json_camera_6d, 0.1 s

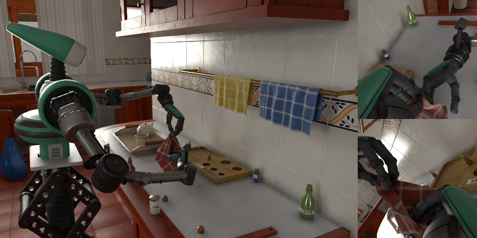R -47 154 1330, -78 -14 61, 63 -18 76, 26, tips 15 28 124, 21 68 125, 4 68 125, -12 68 121, -27 71 109. L -33 66 1352, -21 98 -6, -91 -18 37, 0, tips 17 -53 119, 24 -59 127, 3 -52 125, -13 -49 122, -28 -51 109. Base. Camera 591, -1 -97 -23
{"right": {"position": [-0.047, 0.154, 1.330], "rotation": [-0.005, -0.975, -0.224, 0.627, -0.177, 0.759], "gripper": 0.026, "thumb": [0.015, 0.028, 0.124], "index": [0.021, 0.068, 0.125], "middle": [0.004, 0.068, 0.125], "ring": [-0.012, 0.068, 0.121], "little": [-0.027, 0.071, 0.109]}, "left": {"position": [-0.033, 0.066, 1.352], "rotation": [-0.353, -0.131, -0.927, -0.911, -0.176, 0.372], "gripper": 0.000, "thumb": [0.017, -0.053, 0.119], "index": [0.024, -0.059, 0.127], "middle": [0.003, -0.052, 0.125], "ring": [-0.013, -0.049, 0.122], "little": [-0.028, -0.051, 0.109]}, "base": [0.000, 0.000, 0.000]}

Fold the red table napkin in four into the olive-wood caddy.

{"right": {"position": [-0.056, 0.152, 1.338], "rotation": [-0.004, -0.974, -0.225, 0.627, -0.178, 0.759], "gripper": 0.027, "thumb": [0.015, 0.026, 0.124], "index": [0.021, 0.068, 0.125], "middle": [0.004, 0.068, 0.125], "ring": [-0.012, 0.068, 0.121], "little": [-0.027, 0.070, 0.109]}, "left": {"position": [-0.033, 0.066, 1.352], "rotation": [-0.353, -0.130, -0.926, -0.911, -0.177, 0.372], "gripper": 0.000, "thumb": [0.021, -0.075, 0.106], "index": [0.019, -0.034, 0.116], "middle": [0.004, -0.044, 0.120], "ring": [-0.013, -0.050, 0.122], "little": [-0.028, -0.051, 0.109]}, "base": [0.000, 0.000, 0.000]}
